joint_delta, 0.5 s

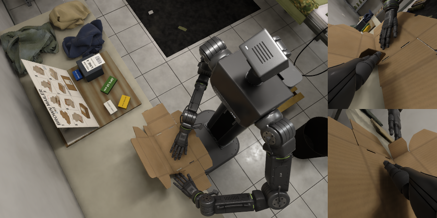R joints -19 13 -35 110 -1 -38 -1, 316 5 793, 16 12 -98, 77 61 20, 25, tips 47 87 63, 22 120 82, 3 130 85, -15 122 82, -34 103 71. L joints 13 47 -33 97 81 -62 -65, 411 208 848, 1 -3 -100, -15 99 -3, 24, tips 46 -87 63, 21 -120 82, 4 -128 86, -15 -121 82, -34 -104 70. Torso joints 826. Base. Camera 596 178 2189, -21 -28 -94, -85 53 3

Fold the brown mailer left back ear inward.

R510495498488504466499485t500500500i500497503m501476519r501495505l500500500 L454518518549464562599501t500500500i501500500m500500499r500500500l500500500 B500500500
